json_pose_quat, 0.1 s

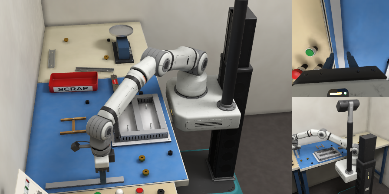R 501 579 881, 0 0 -100, 2 -100 0, 41. Base. Camera 469 1637 1959, -9 -82 -57, -99 11 0
{"arm": {"position": [0.501, 0.579, 0.881], "rotation": [0.001, -1.000, -0.008, 0.000], "gripper": 0.041}, "base": [0.000, 0.000, 0.000]}

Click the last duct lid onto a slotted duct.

{"arm": {"position": [0.507, 0.580, 0.872]}}
